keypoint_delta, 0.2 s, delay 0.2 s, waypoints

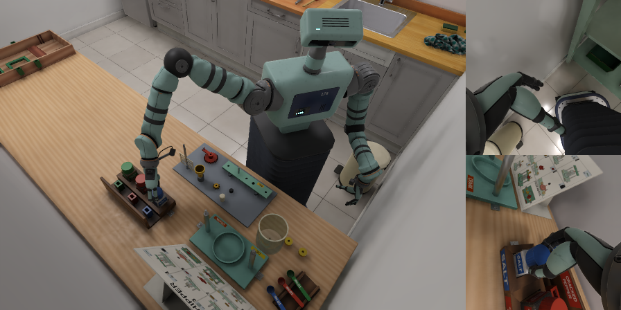R -264 922 554, 0 100 0, -1 0 -100, 39, tips 12 14 105, 18 66 105, 3 65 105. L 537 1141 683, -55 77 34, -53 -63 57, 81, tips 13 10 103, 18 -89 104, 3 -90 105. Base. Camera 1896, 2 78 63, 100 -2 0

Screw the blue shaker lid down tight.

R500500500457500495543500503t500494500i500505500m500506500 L500500500501501500501500499t500500500i500500500m500500500 B500500500
